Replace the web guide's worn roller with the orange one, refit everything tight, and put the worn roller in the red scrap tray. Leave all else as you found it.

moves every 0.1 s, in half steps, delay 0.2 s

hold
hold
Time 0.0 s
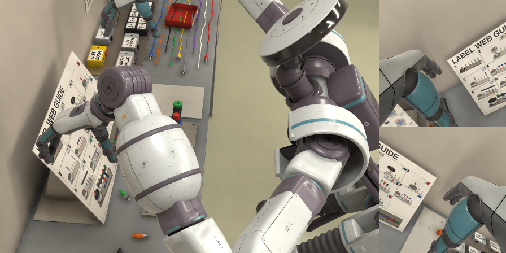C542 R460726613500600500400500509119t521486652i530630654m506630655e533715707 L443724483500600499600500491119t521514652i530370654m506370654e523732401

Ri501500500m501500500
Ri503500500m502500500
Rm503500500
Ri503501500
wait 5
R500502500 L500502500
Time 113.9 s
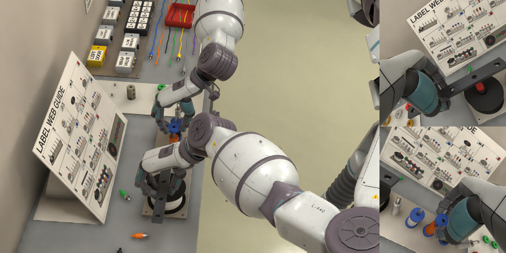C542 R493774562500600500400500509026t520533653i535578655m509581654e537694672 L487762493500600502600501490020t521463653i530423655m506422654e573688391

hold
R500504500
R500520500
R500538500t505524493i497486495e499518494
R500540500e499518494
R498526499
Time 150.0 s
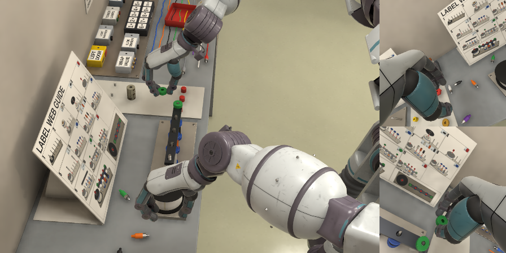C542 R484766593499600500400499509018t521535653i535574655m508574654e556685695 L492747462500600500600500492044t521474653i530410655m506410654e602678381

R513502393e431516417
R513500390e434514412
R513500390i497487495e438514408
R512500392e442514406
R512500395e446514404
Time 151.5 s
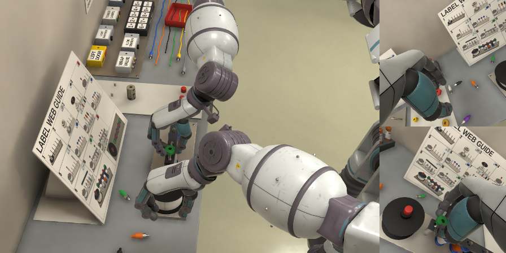C542 R491769535500600500400500508018t521535653i534573655m508574654e523694647 L492747463500600500600500492044t521474653i530410655m506410654e602678381

R497504498
R498506499
R500506500
R500508500t504524493i497487495m500488495
R500508500
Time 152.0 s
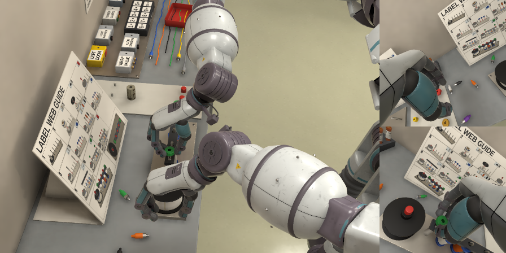C542 R490770534500600500400500508018t521535653i534573655m508574654e523695646 L492747463500600500600500492044t521474653i530410655m506410654e602678381

R500510500
R500510500
R500500500
hold
hold
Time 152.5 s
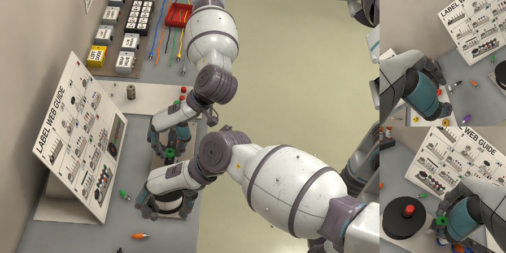C542 R490771534499600500400499508018t522535653i534573654m509573654e523696646 L492747463500600500600500492044t521474653i530410655m506410654e602678381

hold
hold
hold
hold
R500502500
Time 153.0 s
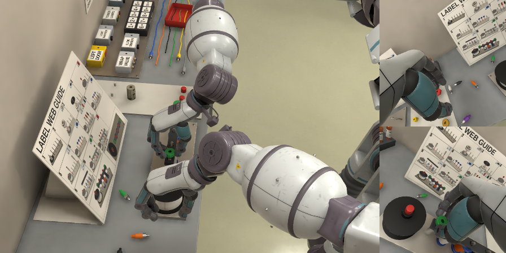C542 R490771534500600500400500508018t522535653i534573654m509573654e523696646 L492747463500600500600500492044t521474653i530410655m506410654e602678381

R500504500
hold
R500504500
R500506500
R500504500
R500502500
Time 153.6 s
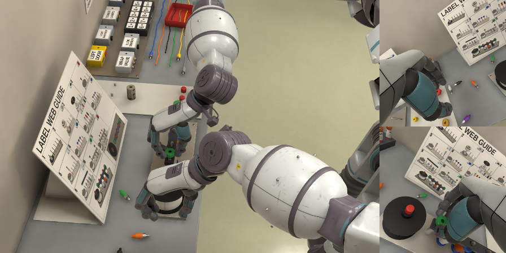C542 R490771534499600500400499508018t522535653i534573654m509573654e523696646 L492747463500600500600500492044t521474653i530410655m506410654e602678381

R500502503
R502500501
R500498497
hold
hold
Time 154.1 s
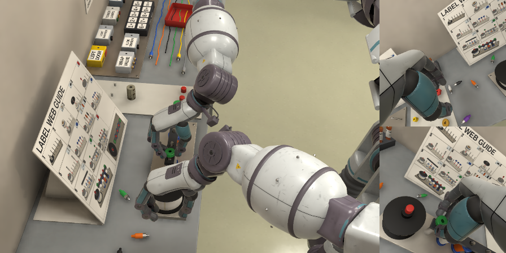C542 R490771534500600500400500508018t522535653i534573654m509573654e523696646 L492747462500600500600500492044t521474653i530410655m506410654e602678381

R497498500
hold
R499502502
R500506500
R500508500
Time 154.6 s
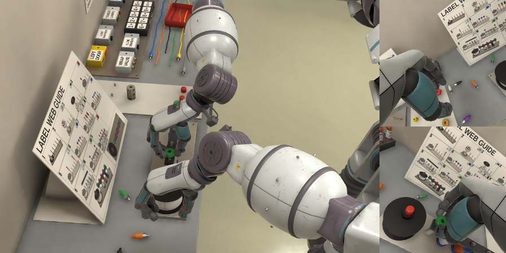C542 R490771534499600500400500508018t522535653i534573654m509573654e523696646 L492747463500600500600500492044t521474653i530410655m506410654e602678381

R500506500
hold
hold
R500504503
R501502506
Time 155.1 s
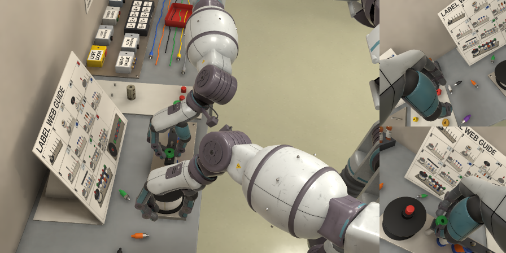C542 R490771534499600500400499508018t522535653i534573654m509573654e523696646 L492747463500600500600500492044t521474653i530410655m506410654e602678381

hold
R503500502
R503500502
R502498501
R502496497
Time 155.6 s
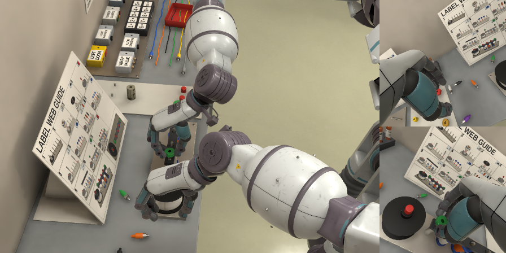C542 R490771534500600500400500508018t522535653i534573654m509573654e524696647 L492747462500600500600500492044t521474653i530410655m506410654e602678381

R502498497
R501504498
R500506500
R500506500
R500506500
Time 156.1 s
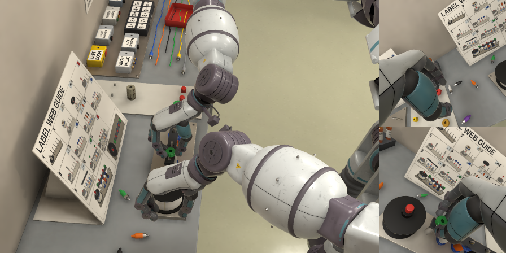C542 R491771534500600500400500508018t522535653i534573654m509573654e524697646 L492747462500600500600500492044t521474653i530410655m506410654e602678381

hold
hold
R498502499
R500502497
R500502497
R498500496
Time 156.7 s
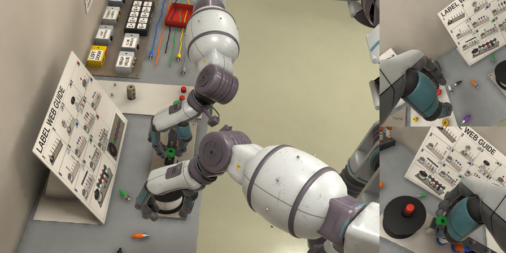C542 R491771534499600500400499508018t522535653i534573654m509573654e524697646 L492747463500600500600500492044t521474653i530410655m506410654e602678381

R497500495
R498500496
R498498499
hold
R499502502
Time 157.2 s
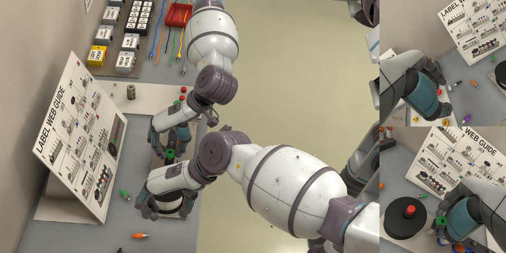C542 R490771533500600500400500508018t522535653i534573654m509573654e523697645 L492747462500600500600500492044t521474653i530410655m506410654e602678381

R500504500
R500506500
R500506500t502524493m499489495
R500506500
hold
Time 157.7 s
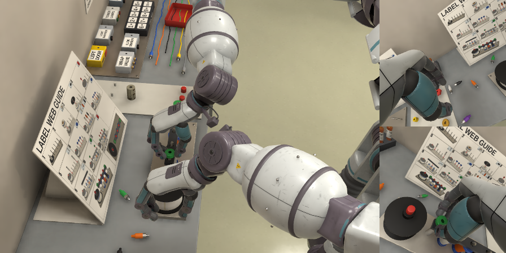C542 R490771533499600500400499508018t522535653i534573654m509573654e523697646 L492747463500600500600500492044t521474653i530410655m506410654e602678381

R498504503
R499502502
hold
R500504500
hold
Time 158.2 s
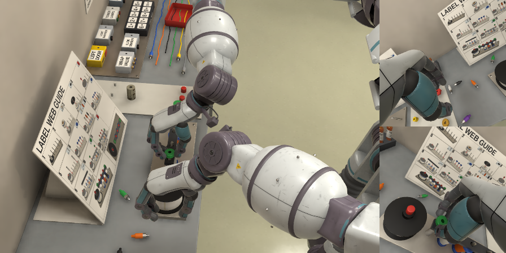C542 R490771533500600500400500508018t522535653i534573654m509573654e523697646 L492747463500600500600500492044t521474653i530410655m506410654e602678381

R500506500
R499506502
R496504505
R500502503
R502504501
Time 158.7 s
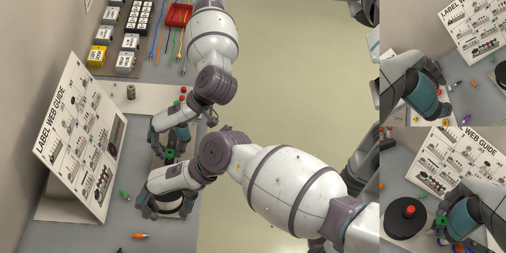C542 R490771533499600500400499508018t522535653i534573654m509573654e523697646 L492747463500600500600500492044t521474653i530410655m506410654e602678381

hold
R500506500
hold
R499504502
R498502506
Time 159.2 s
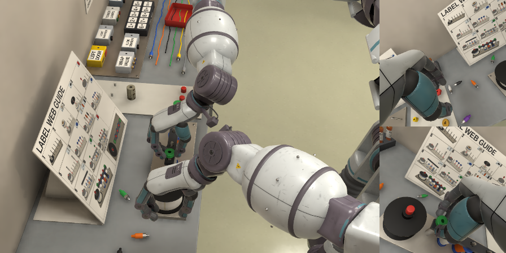C542 R490771534499600500400499508018t522535653i534573654m509573654e524697646 L492747463500600500600500492044t521474653i530410655m506410654e602678381

hold
R498502506
R499500504
R500500503
R502498501
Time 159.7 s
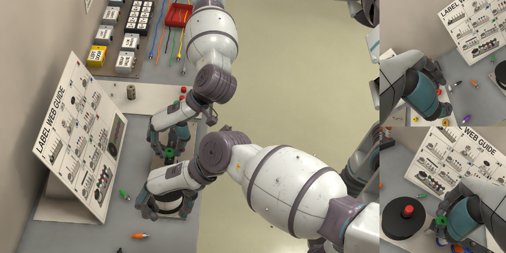C542 R490771535500600500400500508018t522535653i534573654m509573654e524697647 L492747463500600500600500492044t521474653i530410655m506410654e602678381

R504498501
R504500501
R503504500
R500506500
R498506499
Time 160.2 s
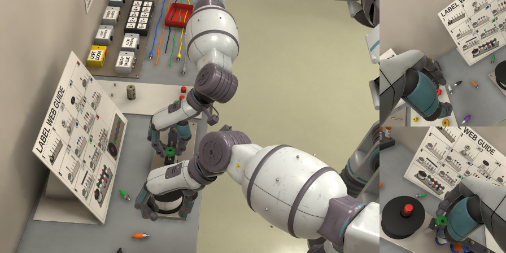C542 R491771535499600500400499508018t522535653i534573654m509573654e524697647 L492747463500600500600500492044t521474653i530410655m506410654e602678381

R500508500
R500506500
R498502499
R498502499
R500504500
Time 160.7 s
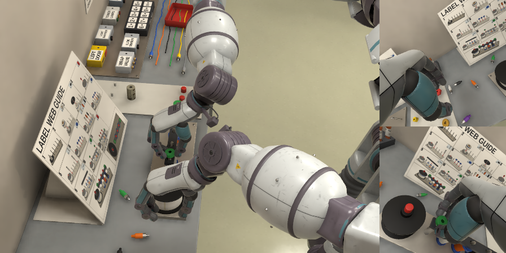C542 R490772535500600500400500508018t521535653i534573654m509573654e524698647 L492747462500600500600500492044t521474653i530410655m506410654e602678381

R502506501
R500506500
R500506500
R500506500
R500506500
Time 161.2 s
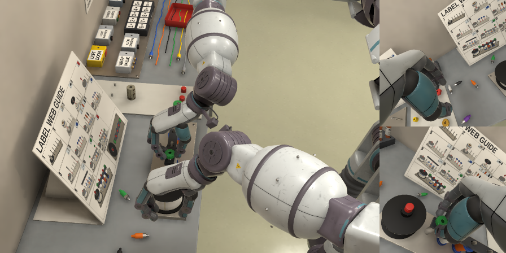C542 R490773535500600500400500508018t521535653i534573654m509573654e524699647 L492747463500600500600500492044t521474653i530410655m506410654e602678381

R500506500
R500506500
R500508500
R500508500
hold
hold
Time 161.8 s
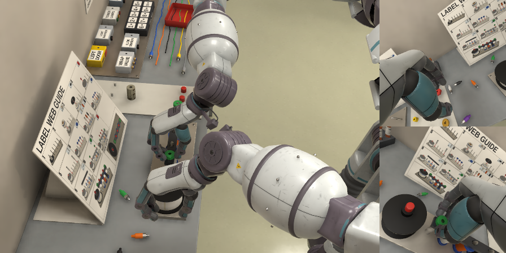C542 R490774535499600500400499508018t521535653i534573654m509573654e524699647 L492747463500600500600500492044t521474653i530410655m506410654e602678381

hold
R500506500
R500504500
R500500500
hold
L500500500
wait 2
Rt501515496i498492497m500493497
Rt500502500i500499500m500499500
R500502500t500499500i500501500m500501500
hold
Rt500500499i500501500m500501500
Rt500499500i500501500m500501500
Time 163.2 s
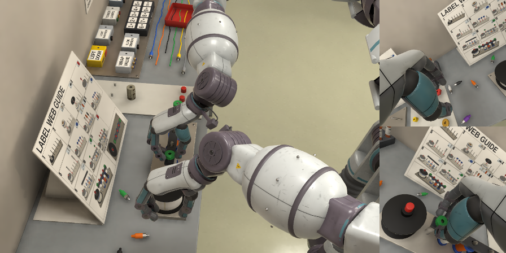C542 R490774535500600500400500508022t521532654i534575655m509575654e524699647 L492747463500600500600500492044t521474653i530410655m506410654e602678381

Rt500496500i500504500m500504500
Rt500493500i500511500m500511500
Ri500512500m500513500
Rt500498500i500508500m500509500
Rt500501500m500503500
Rt500502500
R508502499
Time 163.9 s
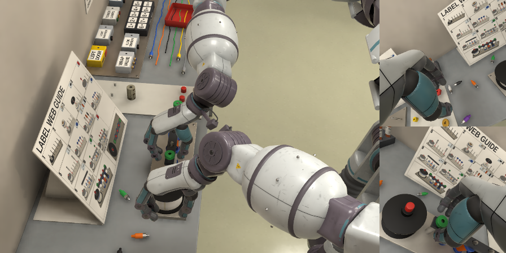C542 R490774535500600500400500508041t521526653i534587655m509588654e524700647 L492747463500600500600500492044t521474653i530410655m506410654e602678381

R531504496
R543504506
R528502535e512498533
R497504552e517488546
R454504542i497490499m500497500e511486531
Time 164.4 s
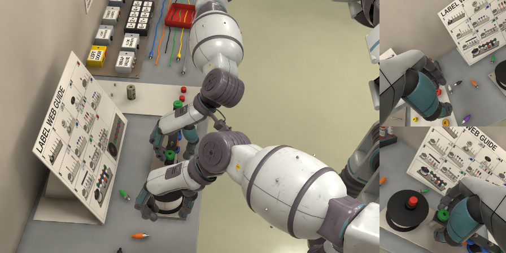C542 R495774535499600499400499508045t521528653i535594655m509591655e525701647 L492747462500600500600500492044t521474653i530410655m506410654e602678381

R431498507i498490499m500499500e497488498
R445498467i499498500e484496462
R473502440i500501500e479504443
R492502430t503502500e478508437
R512500433t513506501
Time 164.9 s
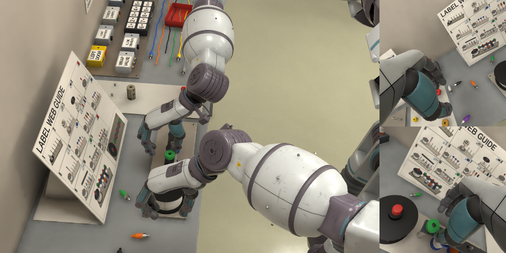C542 R485775538500600500400500508041t514525653i533586655m509587655e526698650 L492747463500600500600500492044t521474653i530410655m506410654e603678381

R547498450t517515500
R568502485500502500500t507509499e498512486
R556502529t500502500e507502526
R529498564t497499500e518494558
R511502583e526492574
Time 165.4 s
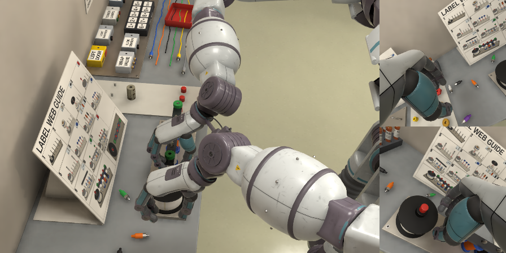C542 R494775527500600500400500508038t525530653i533588655m509589655e522701640 L492747462500600501600500492044t521474653i530410655m506410654e603678381

R491502572t498499500m498487497e526490564
R454502545i498491499m499492498e514488534
R431498504i499492499m500499500e497488498
R443500465i500498500e483496464
R473504440i500501500m500502501e478506444
